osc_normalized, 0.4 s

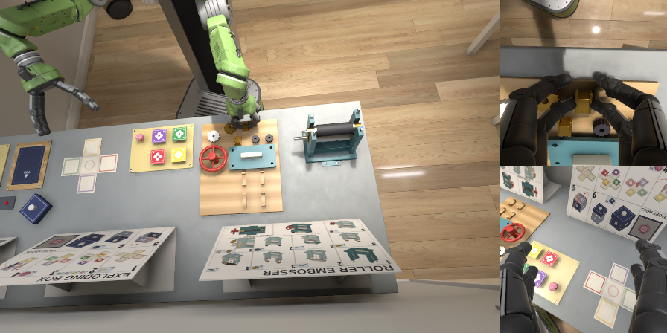R 566 -45 266, 55 56 -62, 74 -67 5, 126, tips 18 -74 147, 18 74 147, -18 74 147, -18 -74 147. L 336 366 27, 0 0 -100, -35 94 0, 29, tips 19 23 146, 18 -23 147, -18 -16 146, -18 17 146. Base. Camera 762 632 918, -29 -21 -94, -31 94 -12

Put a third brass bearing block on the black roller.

[0.000, 0.000, 0.000, 0.000, 0.000, 0.000, -1.00, 0.000, 0.000, 0.000, 0.000, 0.000, 0.000, 0.000, 0.000, 0.000, 0.000, 0.000, 0.000, 0.001, 0.002, 0.181, 0.000, 0.000, 0.000, 0.53, 0.000, 0.000, 0.000, 0.000, 0.000, 0.000, 0.000, 0.000, 0.000, 0.000, 0.000, 0.000, 0.000, 0.000, 0.000]
